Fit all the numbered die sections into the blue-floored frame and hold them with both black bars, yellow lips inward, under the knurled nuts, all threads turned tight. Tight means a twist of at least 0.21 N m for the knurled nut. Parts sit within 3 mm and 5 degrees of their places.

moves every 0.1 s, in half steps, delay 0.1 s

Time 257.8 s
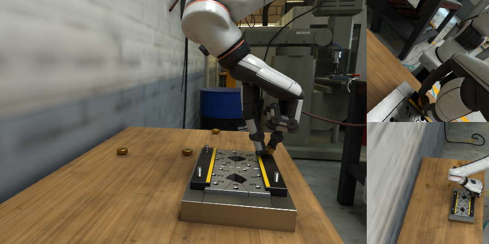C512 R544543394503600500600497508003t511550677i535584679m509563599r486558589l470558580e605439382

Rt514511496i493490496
Rt513513496i494489496
Rt511514496i495488496
hold
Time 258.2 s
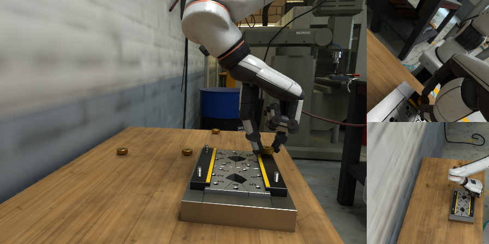C512 R544543394503600500600497508008t521546677i525587679m509563599r486558589l470558580e605439382

Rt504499500i497502500
Rt503496499i499504500
Rt500497499i501504499
Rt492499500i507502500
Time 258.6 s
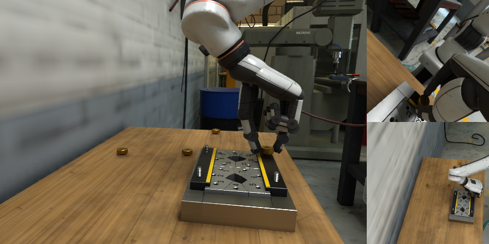C512 R544543394503600501600497508012t525544677i522591678m510563599r486558589l470558580e605439382

Rt484503500i514498500
Rt482507500i516493500
Rt488509500i512491500
Rt498510499i503491499
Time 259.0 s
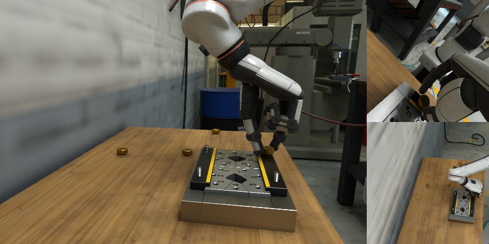C512 R544543394503600500600497508007t507547677i538587678m509563599r486558589l470558580e605439382

Rt506512499i496489498
Rt510513498i493488497
R502500501t511509499i494491497
Rt511508499
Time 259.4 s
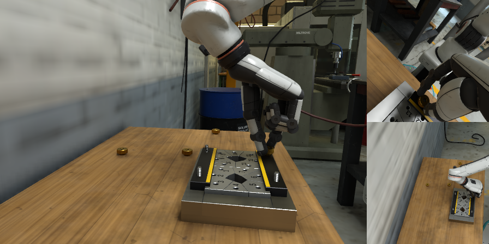C512 R543543394503600501600497508000t507552677i538582679m509563599r486558589l470558580e605439382

Rt512508498i494492496
Rt513508497i493492496
Rt515509497i493491496
Rt515511496i493490496
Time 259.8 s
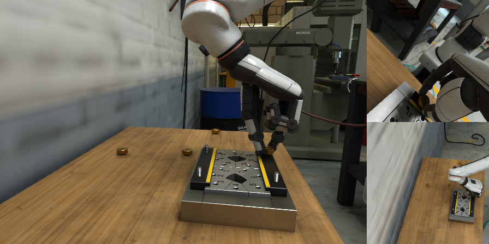C512 R544543394503600501600497508004t511549677i533585678m509563599r486558589l470558580e605439382

Rt514512496i493489496
Rt513514496i494487496
Rt510515496
Rt504501500i498500500
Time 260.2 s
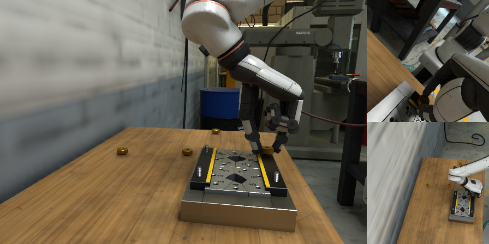C512 R544543394503600500600497508009t523546677i523588678m509563599r486558589l470558580e605439382

Rt501498500i499503500
Rt500497499i499504499
Rt495498499i504502499
Rt488501500i512499500
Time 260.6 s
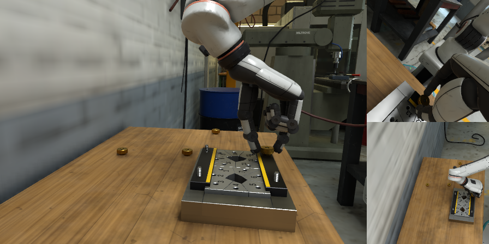C512 R544543394503600500600497508013t525543677i522591678m510563599r486558589l470558580e605439382

Rt482506500i517495500
Rt484508500i515492500
Rt493509499i506492499
Rt503511499i498490499
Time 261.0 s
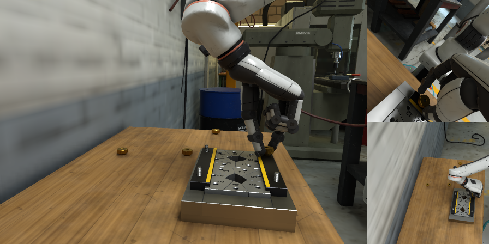C512 R544543394503600500600497508004t505549677i541585678m509563599r486558589l470558580e605439382

Rt509513498i493488497
Rt512509499
Ri495492497
Rt512508498i495492497
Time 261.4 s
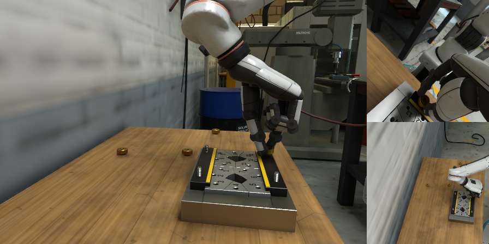C512 R543543394503600500600497508000t507552677i537581678m509563599r486558589l470558580e605439382

Rt512509498i494492497
Rt513509497i493492496
Rt514510497i493491496
Rt514511496i493490496
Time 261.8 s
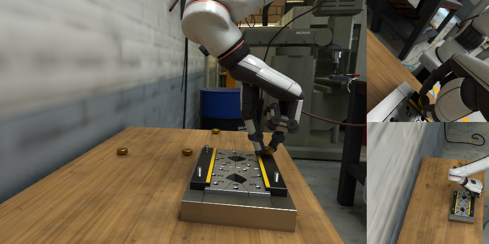C512 R544543394503600501600497508005t513548677i532585678m509563599r486558589l470558580e605439382

Rt513513496i494489496
Rt511514496i495488496
Rt506501500i496500500
Rt504499499i498502500
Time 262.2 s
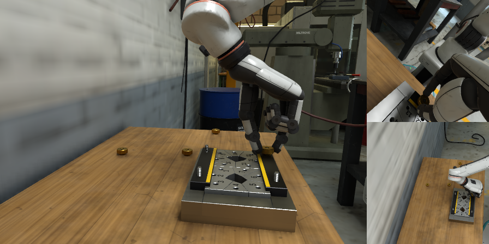C512 R544543394503600500600497508009t522546677i522588678m509563599r486558589l470558580e605439382

Rt503497499i499504500
Rt498498499i502503499
Rt490499500i509501500
Rt483504500i515496500
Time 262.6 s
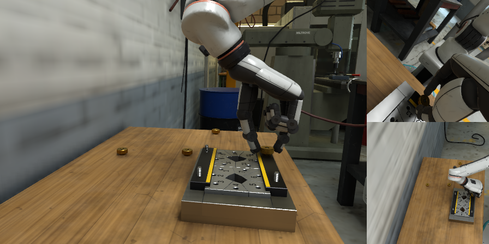C512 R544543394503600501600497508014t524543676i523592678m510563599r486558589l470558580e605439382

Rt483508500i516492500
Rt490509500i510491500
Rt500510500i502491499
Rt507512499i495488498
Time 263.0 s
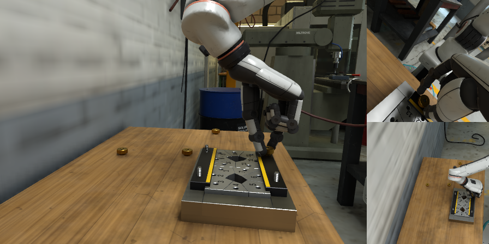C512 R544543394503600500600497508002t505550677i541584678m509563599r486558589l470558580e605439382

Rt510513498i493488496
Rt511509499i494491497
Rt512509498
Ri494492497
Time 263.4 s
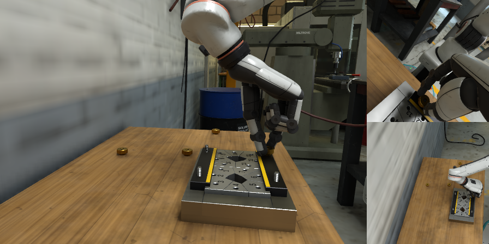C512 R543543394503600501600497508000t507552677i537582679m509563599r486558589l470558580e605439382

Rt513509497i493492496
Rt514510497i492491496
Rt515511496i492490495
Rt514513496i493488496
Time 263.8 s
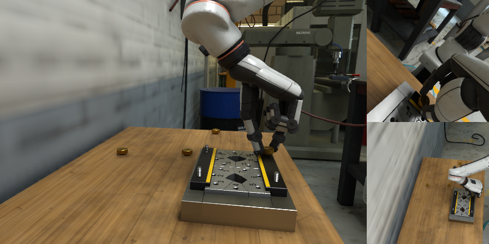C512 R544543394503600500600497508007t515547678i531587679m509563599r486558589l470558580e605439382

Rt511514496i495487496
Rt508515495
Rt503500499i498501499
Rt502497499i498504499
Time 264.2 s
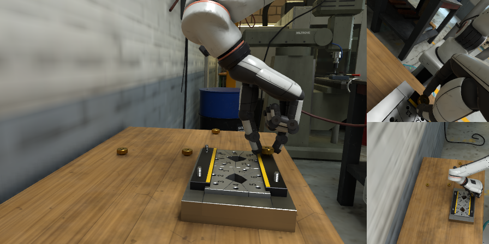C512 R544543394503600500600497508009t524546677i522588679m509563599r486558589l470558580e605439382

Rt501497500i500504500
Rt494498500i506502500
Rt486502500i513498500
Rt482507500i517494500
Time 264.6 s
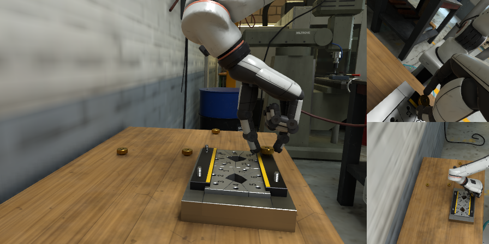C512 R544543394503600500600497508014t521542677i526592678m509563599r486558589l470558580e605439382

Rt487509500i513492500
Rt496510499i505491499
Rt505511499i497489498
Rt509513498i493488497
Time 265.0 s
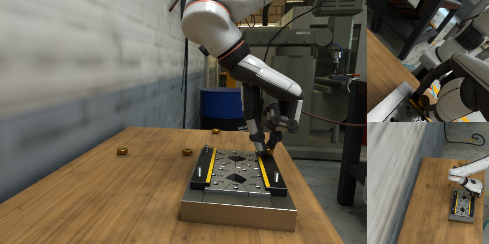C512 R544543394503600500600497508000t506551677i540582678m509563599r486558589l470558580e605439382

Rt511509499i495492498
Ri495492498
Rt512508498i495493497
Rt513508498i493493497
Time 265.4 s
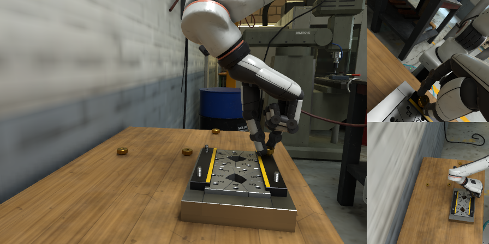C512 R543543394503600501600497508000t508552677i537581679m509563599r486558589l470558580e605439382

Rt514509497i492492496
Rt515510497i492492496
Rt516511496i493490496
Rt516512496i494489496
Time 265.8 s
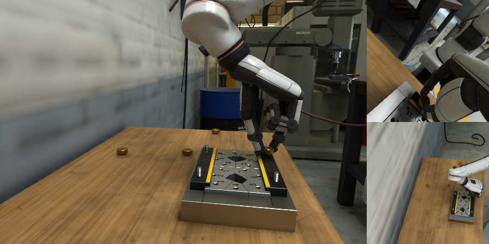C512 R544543395503600501600497508005t512548677i529586678m509563599r486558589l470558580e605439382

Rt516513496
Rt511512497i498489497
Rt511506499i499495499
Rt510498500i498503500
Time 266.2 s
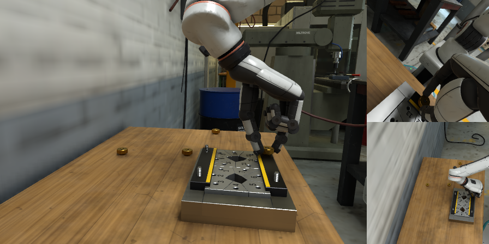C512 R544544395503600501600497508008t515546676i524587678m509563599r486558589l470558580e605439382

Rt510496500i498505499
Ri499503499
Rt501499500
Rt499500500i501501500
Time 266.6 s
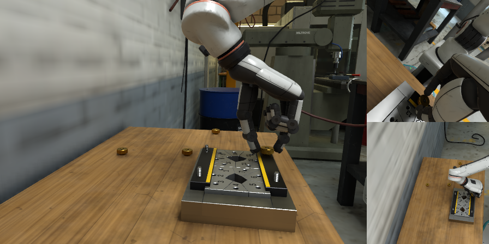C512 R544543394503600501600497508014t525542676i522592678m510563599r486558589l470558580e605439382

hold
Ri499500500m500500501
Rt498499500m499500503r500500503l500499502
Rt497499500
Rt498501500i500498500m499499506r500499505l501498504
Rt499504500i501495500r500499503
Ri500495500m500499503
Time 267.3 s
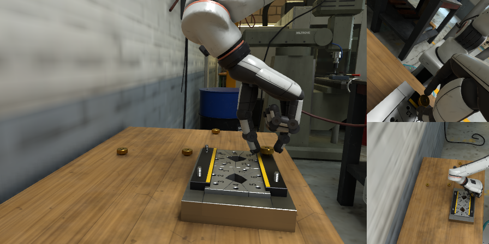C512 R544543394503600500600497508015t522542676i522592678m509563602r486558592l470556583e605439382

Rt500504500i499500500
Rt501507498i501492498m500500499r500500499l500500499
Rt501517495i503481494m500500495r500500496l500500497
Rt502526491i504473490l501500496
R502500501500510500500m500500495r500500496l501501496
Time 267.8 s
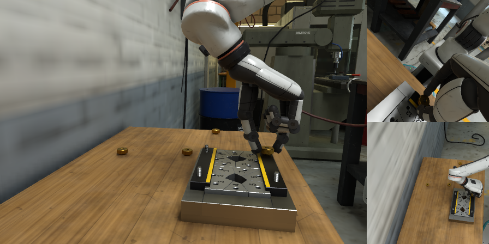C512 R544543394503600500600497508009t522545676i522589678m509562604r486557592l470556583e605439382

R502500501500522500500t502526491i504473490m500500496r500500496l501501496
R500498500500528500500m500500496r500500496
R502498499500528500500m500500496r500501496l500501497
R502498499498526501500t504526491m500500496r500501496l500501497
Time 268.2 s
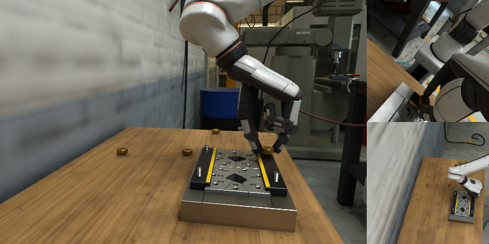C512 R544543394503600501600497494008t520546676i522588678m509562598r486557587l470557578e604439383

R502498499498526501500t505526491i504475491m500500496r500501496l500501497
R502498501500524500500m500500496r500501496l500501497
R502498499501522502500t506526491m500500496r499501497l500501497
R502498499499520502500
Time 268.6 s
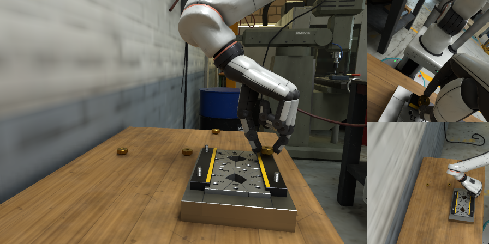C512 R544543394504600500597496474008t518546676i522587677m509563593r486558582l470558574e603439385

R502498499498520501500t508526491m500501497r499502499l500501499
R502498499500522500500
R502498499500522500500
R502498499498520501500t510526491r500502499
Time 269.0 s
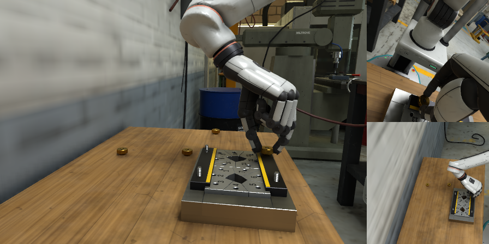C512 R544543394503600500591497460007t517547676i522587677m509563589r486560580l469559572e604439387

R500498500499520502500
R500498500501522502500
R502498501500522500500t512526492
R501498502498516501500
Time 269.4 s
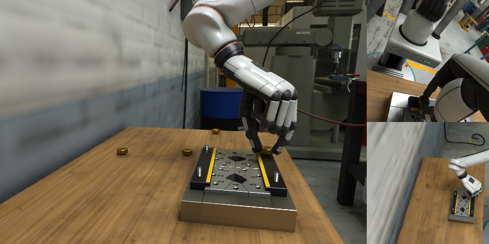C512 R544544394503600499584497446007t515547675i522587677m509564589r486561579l469559572e604439388

R500498500499510502500t515526492
R500498500501508502500
R500498500500510500500
R502500499500498500500
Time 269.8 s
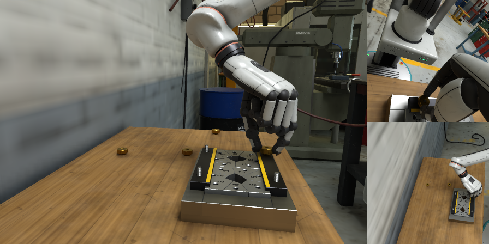C512 R544543394503600499579497439007t515547676i522587677m509564589r486561579l469559572e605439389

Rt516526491i504477492
hold
hold
hold
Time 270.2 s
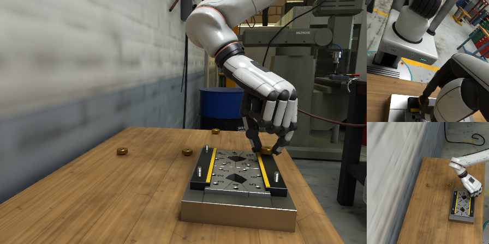C512 R544543394503600499580497441007t517546676i524587677m509564589r486561579l469559572e605439388

R502498501t511519495i501484495
R502496501t503505499i500495499
R502496501t500499500i500501500
R502494501t500499500i500501500
R501486502t501498500i500502500
R500480506500498500500t501498500i500502500
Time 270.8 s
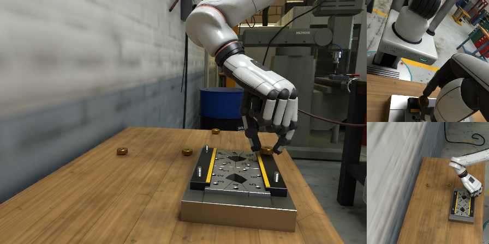C512 R544543394503600499580497440011t516544676i523589678m509564589r486561579l469559572e605439388

R498476523500486500500t502493500i500506500m500500503r500499502l500499502
R494476545500474500500t503492500i499506500m500499508r500496505l501498505
R489484574500458500500t503494500i498505500m500499508r500497509l502496506
R486494599502444499500t503497500m500500509r500499506l501498507
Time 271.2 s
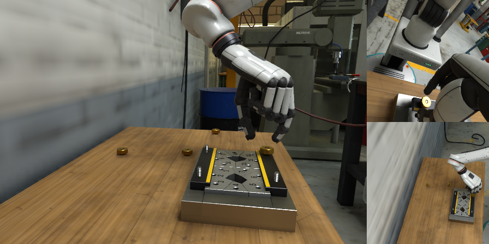C512 R542538401502600498588497452020t519537676i523595678m509563594r486558583l469558576e605439389

R484500614501434498500i499501500m500500503r500500504
R481500621503428497500i500501500m500500503r500500503l500500505
R480500624504428499500m499500503r500500503l500500503
R480500624504428501500r500500503
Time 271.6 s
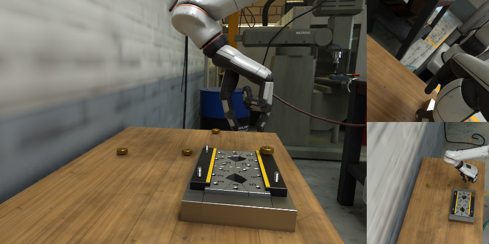C512 R539537423503600498600497493023t521536676i522597678m509562599r486558589l469556582e599442392

R481500626504426501500t500500501m500500503r500500503l501500501
R481498626506426500500m500500503
R481496626506426500500r500499502
R482496623505426503500m500500502
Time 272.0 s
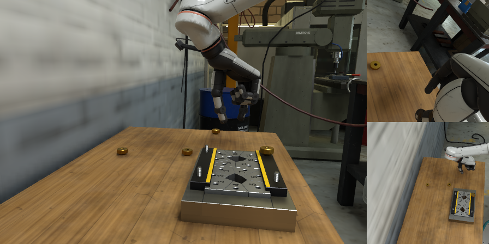C512 R534538454503600500585497552023t521536677i522598678m509562604r486558593l470556584e599442395

R483496619505428503500
R484496614505432503500
R483496604505438503500
R486500593505444503500
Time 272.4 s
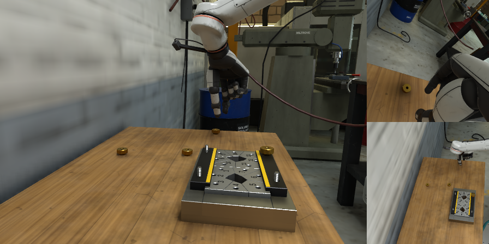C512 R530538479503600500548498588023t521536677i522598678m509562605r486557594l470556584e604441399

R491514565505460505500
R495528536505478505500
R498542515505490503500
R501548502
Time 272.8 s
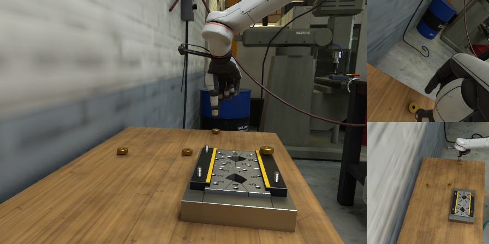C512 R528542492502600502524498597023t521536677i522598678m509562605r486557594l470556584e605441402

R501540498
R501526498
hold
hold
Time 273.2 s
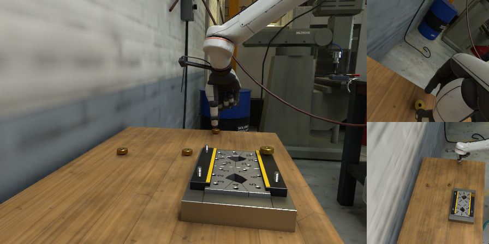C512 R528550492501600503523497597023t521536677i522598678m509562605r486557594l470556584e603442404

R502498499
hold
R502500499t500501500i499498500
R501506498t501505499i500497499m500500499r500500499
R503514495501498502500t500501500i499498500m500500501r500501500
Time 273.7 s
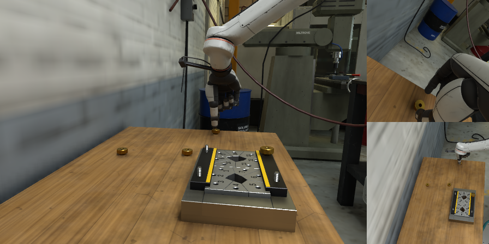C512 R528550492501600503523497597022t521536677i521597678m509562605r486557594l470556584e603442404

R503520495r500501500
R503522497t500498500
R501520498
R502516499
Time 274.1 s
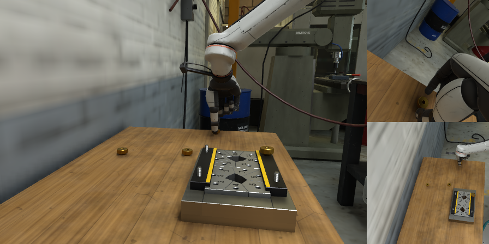C512 R528555492500600503522497597021t521537677i521596678m509562606r486558594l470556584e603443404

R502508499
hold
Rr500499500
hold
Rt500502500i500497500
Rt500504500i500494500
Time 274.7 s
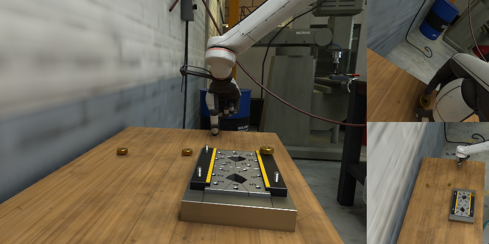C512 R528557492500600503523497597021t521537676i521596678m509562606r486557594l470556584e602443405

hold
Rt500504500i501494500
Rt500504500i501494500
Rt500504500i501494500
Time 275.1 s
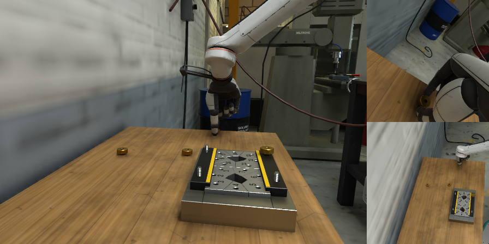C512 R528557492500600503523497597014t521541677i522590678m509562606r486557594l470556584e602443405

Rt500504500i500494500
Rt500504499i500495498m500500499
Rt501514496i502485495m500500496r500501497l500500498
Rt502524492i504477491m500499495r500500496l501500496
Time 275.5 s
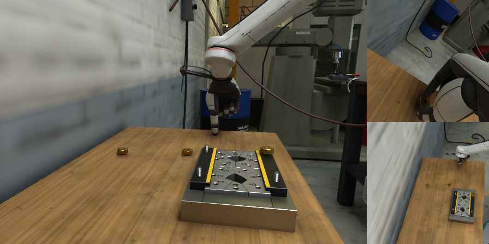C512 R528557492500600503523497597010t521542677i522586678m509562605r486557594l470556584e602443405

Rt503528491i505475490m500500495r500500496
R502498499i505474490m500500495r500500496l501501496
R502496499m500500495r500500496l501501496
R502486499m500500496r500500496
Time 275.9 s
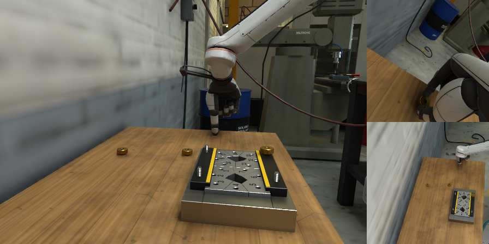C512 R528557492500600503523497597008t521544676i524584678m509562599r486557588l470556579e602443405

R501472498m500500496r499501496l500501497
R500450494500496500500m500500496r499501496l500501497
R500434485500492500500m500500496r500501496l500501497
R496430462500478500500t505527491m500501496r500501497l500501497
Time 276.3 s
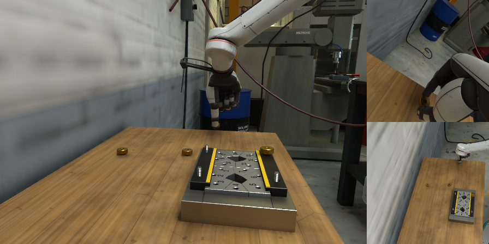C512 R528549491500600503521497598008t520544676i524584678m509562593r486557583l470558575e604442403

R490436434500462500500
R487456406500446500500m500502498r499502498l500501499
R484478388498436501500
R481492379498430501500
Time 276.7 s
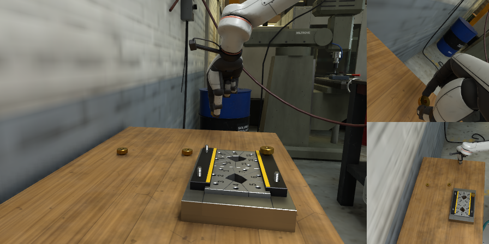C512 R525538475500600504488496599009t521544676i524585678m509564590r486559580l469559573e616436393

R481496377498428501500m500500499r500502499
R481500377498426501500
R481500377496426501500
R482500391496436501500
